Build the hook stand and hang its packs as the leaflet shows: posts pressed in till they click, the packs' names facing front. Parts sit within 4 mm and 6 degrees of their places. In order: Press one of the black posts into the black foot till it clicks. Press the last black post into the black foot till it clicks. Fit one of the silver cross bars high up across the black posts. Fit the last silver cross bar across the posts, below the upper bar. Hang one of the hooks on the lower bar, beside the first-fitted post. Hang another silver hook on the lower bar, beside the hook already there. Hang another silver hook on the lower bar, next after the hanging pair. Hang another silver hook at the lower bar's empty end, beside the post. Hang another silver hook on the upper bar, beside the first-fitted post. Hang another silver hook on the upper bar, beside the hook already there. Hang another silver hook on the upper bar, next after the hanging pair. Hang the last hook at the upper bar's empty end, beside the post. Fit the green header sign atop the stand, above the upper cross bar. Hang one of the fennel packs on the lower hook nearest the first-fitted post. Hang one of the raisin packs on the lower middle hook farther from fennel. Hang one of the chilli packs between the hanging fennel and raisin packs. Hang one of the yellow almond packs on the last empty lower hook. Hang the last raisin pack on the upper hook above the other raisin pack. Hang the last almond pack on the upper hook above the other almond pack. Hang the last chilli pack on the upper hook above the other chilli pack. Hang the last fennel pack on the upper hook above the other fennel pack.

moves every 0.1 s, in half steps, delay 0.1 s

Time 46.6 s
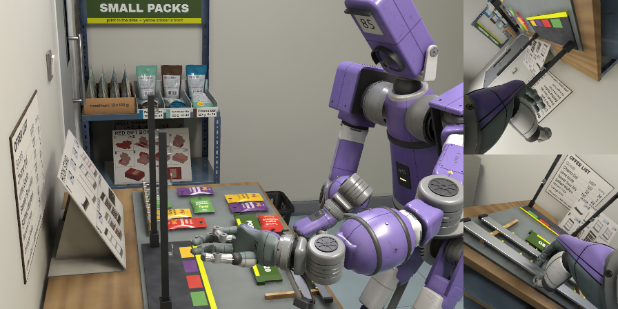C518 R549677586487599497403486480015t515532624i524562625m507562626r490541558e581664662 L487622489407489466535489407040t515481625i524426625m507426625r490460566e604609519

R475428496486494509500
R451420494474488518500
R425426491466482529500e447490549
R409436488460480538500e440486570
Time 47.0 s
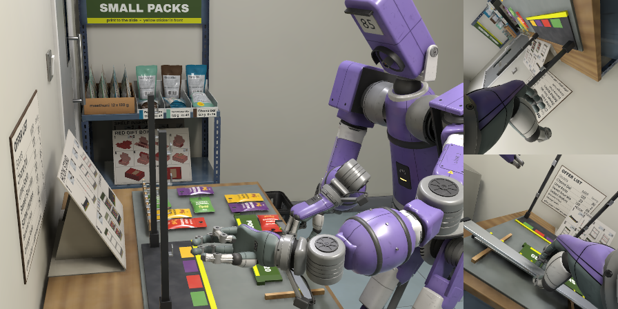C518 R543664585481597488405478477015t515532624i524562625m507561626r490542556e575663661 L488622489407489466535489407040t515481625i524426625m507426625r490460566e604609519

R405438485462486543500e446484568
R409432484467492546500e452480549
R411426483473496550500e457480528
R415426484480502550500e462482512
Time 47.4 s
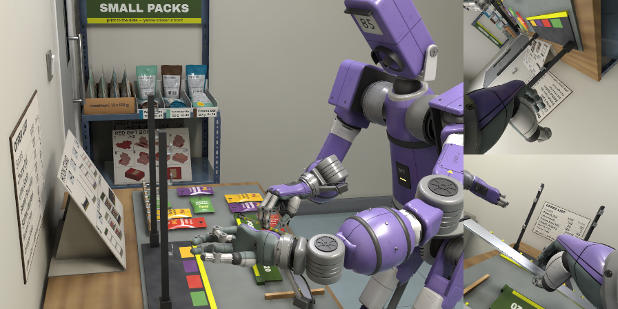C518 R523649581456581462419446477015t515531624i524561625m507561626r490542556e564659673 L487622489407489466535489407040t515481625i524426625m507426625r490460566e604609519

R418420485482506551500e462482495
R422416483484510550500e464480483
R424416483488514551500e465478474
R426414482491516552500e464476466
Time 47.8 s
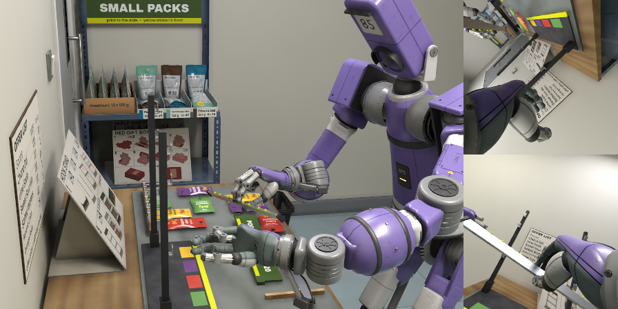C518 R505632578430555455443418488015t515531624i524561625m507561626r490542556e556655673 L487622489407489466535489407040t515481625i524426625m507426625r490460566e604609518

R430414483493518551500e464472460
R430414483493520551500e460468455
R430408483493522551500e458458449
R430414483492522550500e455452446
